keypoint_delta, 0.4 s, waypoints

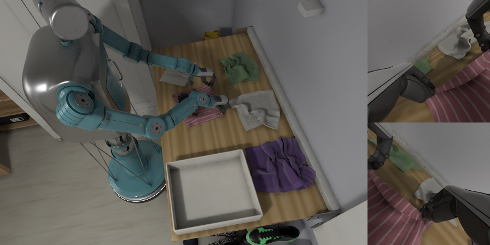R 87 1098 782, 11 99 9, 95 -14 29, 0, tips 15 42 125, 27 48 125, 3 51 126. L 33 1096 956, 15 99 -1, -94 14 -31, 0, tips 15 -44 122, 20 -57 125, 4 -54 124. Base. Camera 1915, -9 84 54, 99 11 0

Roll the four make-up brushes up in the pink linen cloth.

R510514502493501497493502497t503523491i493488495m501493496 L510515501491501498492503498t502486494i499513495m500503499
